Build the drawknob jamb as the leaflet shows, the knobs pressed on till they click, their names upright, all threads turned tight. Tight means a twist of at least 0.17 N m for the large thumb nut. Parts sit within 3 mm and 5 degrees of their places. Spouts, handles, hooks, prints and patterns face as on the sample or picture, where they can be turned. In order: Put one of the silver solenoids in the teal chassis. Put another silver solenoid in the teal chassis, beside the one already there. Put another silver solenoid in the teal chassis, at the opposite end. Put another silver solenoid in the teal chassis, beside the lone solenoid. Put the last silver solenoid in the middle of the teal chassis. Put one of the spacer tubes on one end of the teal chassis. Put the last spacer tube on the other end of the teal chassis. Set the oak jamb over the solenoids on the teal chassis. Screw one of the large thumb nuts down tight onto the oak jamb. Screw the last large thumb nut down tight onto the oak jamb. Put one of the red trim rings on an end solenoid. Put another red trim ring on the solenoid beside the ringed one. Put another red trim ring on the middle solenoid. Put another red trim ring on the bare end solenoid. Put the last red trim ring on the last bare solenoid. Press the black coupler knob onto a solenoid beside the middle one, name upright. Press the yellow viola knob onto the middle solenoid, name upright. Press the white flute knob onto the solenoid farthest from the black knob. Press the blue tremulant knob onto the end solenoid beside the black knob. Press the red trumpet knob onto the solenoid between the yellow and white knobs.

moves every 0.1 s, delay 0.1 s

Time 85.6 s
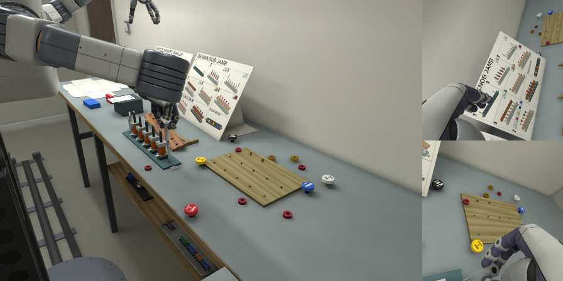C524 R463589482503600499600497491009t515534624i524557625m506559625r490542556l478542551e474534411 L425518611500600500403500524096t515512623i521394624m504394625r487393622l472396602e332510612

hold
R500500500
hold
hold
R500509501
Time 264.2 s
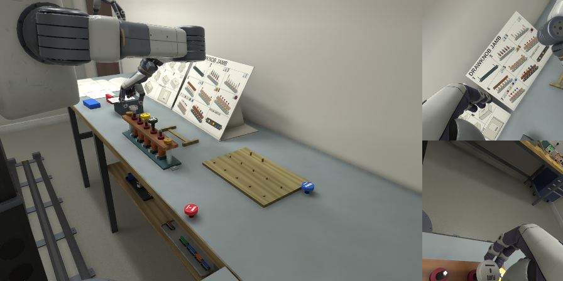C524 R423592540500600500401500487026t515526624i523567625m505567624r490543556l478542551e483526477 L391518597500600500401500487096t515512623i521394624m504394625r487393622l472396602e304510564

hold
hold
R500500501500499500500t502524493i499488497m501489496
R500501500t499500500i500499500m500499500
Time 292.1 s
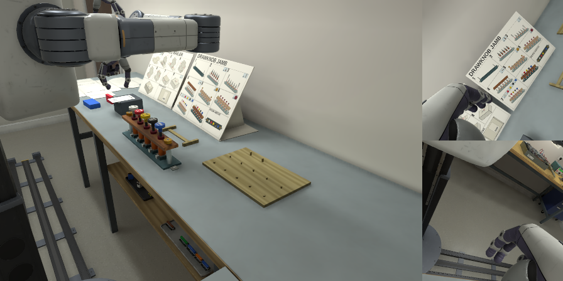C524 R416565517500600499403499474044t515517624i524576625m506576625r490540566l479539560e493518467 L391518596500600500401500487096t515512623i521394624m504394625r487393622l472396602e304510564

hold
hold
hold
hold
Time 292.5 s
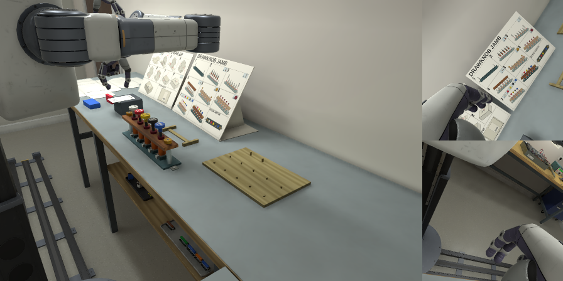C524 R417565517500600499403499474044t515517624i524576625m506576625r490540566l479539560e493518467 L391518596500600500401500487096t515512623i521394624m504394625r487393622l472396602e304510564

done
